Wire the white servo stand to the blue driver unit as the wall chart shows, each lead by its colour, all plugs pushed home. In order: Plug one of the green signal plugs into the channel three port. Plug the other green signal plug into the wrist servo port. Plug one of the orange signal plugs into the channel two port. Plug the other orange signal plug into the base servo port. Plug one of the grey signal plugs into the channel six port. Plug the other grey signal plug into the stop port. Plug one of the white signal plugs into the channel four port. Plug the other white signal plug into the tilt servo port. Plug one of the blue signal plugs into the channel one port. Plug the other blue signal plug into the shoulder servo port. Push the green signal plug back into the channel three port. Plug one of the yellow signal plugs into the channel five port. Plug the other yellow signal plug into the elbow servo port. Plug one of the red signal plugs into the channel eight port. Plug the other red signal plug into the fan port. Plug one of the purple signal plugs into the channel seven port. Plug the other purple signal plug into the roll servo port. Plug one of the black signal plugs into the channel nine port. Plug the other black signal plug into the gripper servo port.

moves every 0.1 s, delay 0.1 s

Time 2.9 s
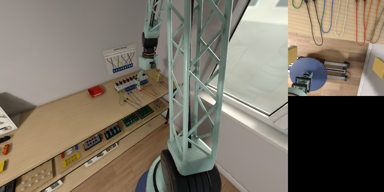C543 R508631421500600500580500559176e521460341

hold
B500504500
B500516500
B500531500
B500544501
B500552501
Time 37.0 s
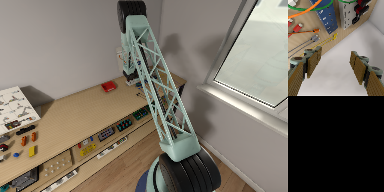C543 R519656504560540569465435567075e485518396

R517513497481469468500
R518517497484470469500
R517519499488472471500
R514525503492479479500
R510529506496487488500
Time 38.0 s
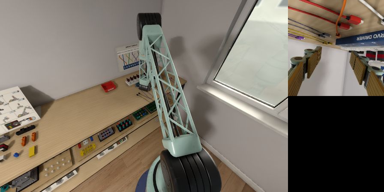C543 R530673505535534587407500537075e505529408

hold
R503507507500498500460
R507515514500496500460
R508522518500495500460
R507522516500494500500
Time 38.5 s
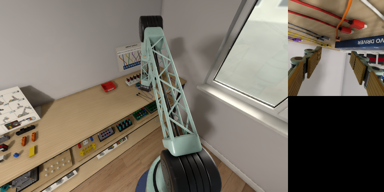C543 R531676508533534588406500535075e508532410

R504519509500495501460
R502513504500497501469
R500506501
hold
hold
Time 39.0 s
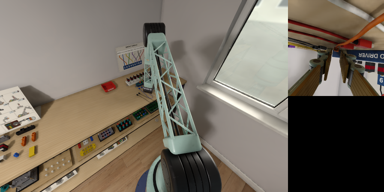C543 R533684513528534590404500529021e513540415

hold
hold
R500500500500500500480
hold
hold
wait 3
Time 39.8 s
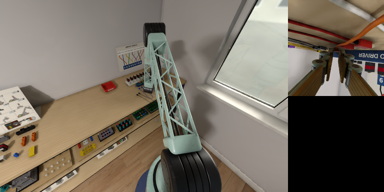C543 R533684513527534590404500529012e513540415

hold
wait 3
R500492500
R500482500500501500500
R497467499498505501500
R494457499496510501500
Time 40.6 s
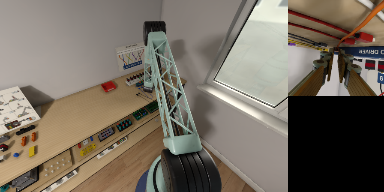C543 R533681513528534590404500529011e513537413

R489463497494515502500
R485476497494518503500
R483484497494520503500
R482486496495520504500
R480489496495520505500
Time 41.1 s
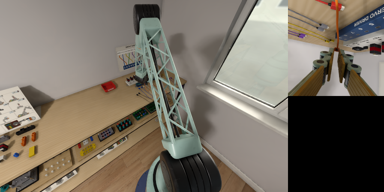C543 R528665512546542578414498551011e500520402

R480491496495519506500
R479492496495519508500
R479493496495519510500
R478494496496519511500
R477494495497520513500
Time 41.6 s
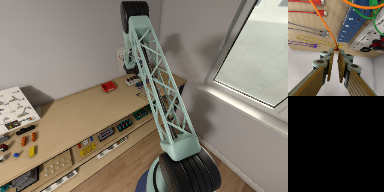C543 R518660509563556555437494578011e488518397

R475495495497521515500
R474496495497521516500
R471498495499523520500
R467499494501526524500
R463500493501528528500
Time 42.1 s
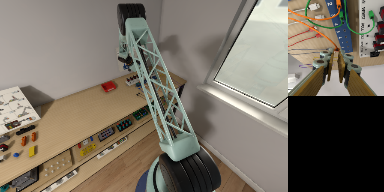C543 R505658507562572530470486595011e484520397

R458502493503530533500
R454503492506533537500
R453505492508533539500
R452507492508532539500
R458510493507527535500
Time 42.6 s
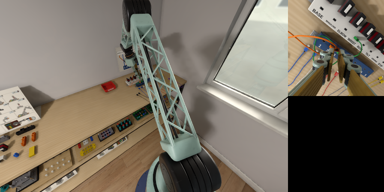C543 R480659502522597512542479589011e492515396

R466511494506522530500
R471514495505519526500
R481521496504514519500
R490528498502508512500
R496525499
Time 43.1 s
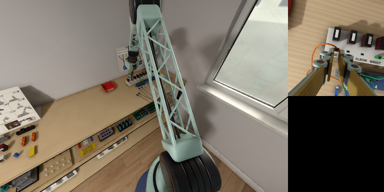C543 R462665500484596522577498564011e499508394

R499516499500501503500
R501507499
hold
hold
hold
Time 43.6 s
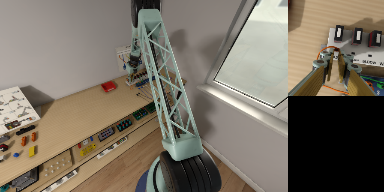C543 R461674499478594525580503560011e500512396

hold
hold
hold
hold
hold
hold
